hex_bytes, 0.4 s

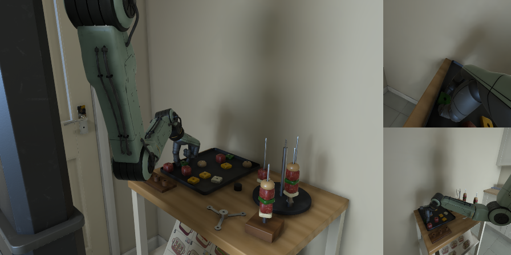R -41 561 1234, -11 99 12, 77 0 64, 17, tips 20 29 149, 20 79 150, 8 52 83, -13 48 74. Base. Camera 584, 0 32 95, 100 1 0

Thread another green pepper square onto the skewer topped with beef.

81C8006AF7EC7F581CFB28008008008008008008018027D080080D7DD800800800
